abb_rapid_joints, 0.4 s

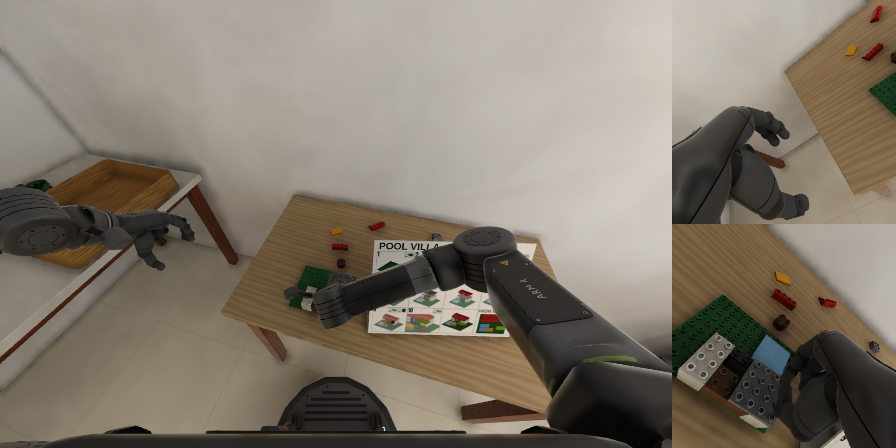R joints 67 13 -112 106 26 -90 120, 367 2 84, 0 0 -100, 98 -21 0, 0, tips 17 41 106, 19 51 107, 6 44 63, -10 41 56, -22 41 51. L joints 6 107 -18 126 81 -36 26, 373 369 313, 0 0 -100, -97 26 0, 68, tips 15 -5 124, 24 -89 126, 6 -88 125, -10 -40 66, -21 -39 60. Torso joints 373. Base. Head 0 47. Camera 72 3 725, 68 0 -73, 0 -100 0
T_ROB_R: MoveAbsJ [66.9,12.5,-111.9,105.7,26.1,-89.7,119.8], vmax, fine, tool0;
T_ROB_R: g_MoveTo 0.0;
T_ROB_R: Set_thumb [16.9,41.1,105.7];
T_ROB_R: Set_index [19.5,50.6,106.9];
T_ROB_R: Set_middle [6.4,43.7,63.1];
T_ROB_R: Set_ring [-9.6,41.1,56.4];
T_ROB_R: Set_little [-21.7,41.1,51.3];
T_ROB_L: MoveAbsJ [6.4,106.8,-18.3,125.7,81.1,-36.3,26.0], vmax, fine, tool0;
T_ROB_L: g_MoveTo 68.2;
T_ROB_L: Set_thumb [15.0,-5.4,124.3];
T_ROB_L: Set_index [24.1,-88.9,125.7];
T_ROB_L: Set_middle [6.3,-88.2,125.1];
T_ROB_L: Set_ring [-10.0,-39.9,65.9];
T_ROB_L: Set_little [-21.1,-39.4,59.8];
Set_torso [373.4];
Set_base [0.0,0.0,0.0];
Set_head [0.0,47.0];

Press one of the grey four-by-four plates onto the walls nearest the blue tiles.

T_ROB_R: MoveAbsJ [64.1,13.4,-113.7,103.2,22.6,-87.0,120.4], vmax, fine, tool0;
T_ROB_R: Set_thumb [16.9,40.0,104.7];
T_ROB_R: Set_index [20.0,51.1,106.9];
T_ROB_R: Set_middle [6.3,44.9,64.9];
T_ROB_R: Set_ring [-10.2,42.1,58.0];
T_ROB_R: Set_little [-20.9,41.3,52.6];
T_ROB_L: MoveAbsJ [6.5,106.8,-18.3,125.7,81.1,-36.2,26.0], vmax, fine, tool0;
T_ROB_L: g_MoveTo 68.1;
T_ROB_L: Set_thumb [15.0,-4.8,124.3];
T_ROB_L: Set_index [24.2,-89.7,125.4];
T_ROB_L: Set_middle [6.3,-88.1,125.1];
T_ROB_L: Set_ring [-10.0,-39.9,65.8];
T_ROB_L: Set_little [-21.6,-39.3,59.3];
